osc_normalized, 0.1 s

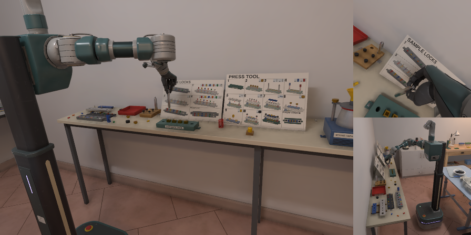R 591 -278 203, 0 0 -100, 100 0 0, 7, tips 15 35 124, 24 58 126, 6 56 125, -10 43 56, -22 42 51. Base. Camera -550 -892 457, 85 43 -31, 42 -90 -8

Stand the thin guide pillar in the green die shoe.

[0.000, 0.000, 0.000, 0.000, 0.000, 0.000, 1.00, 0.000, 0.000, 0.000, 0.000, 0.000, 0.000, 0.000, 0.000, 0.000, 0.000, 0.000, 0.000, 0.000, 0.000, 0.000, -0.012, -0.029, 0.000]
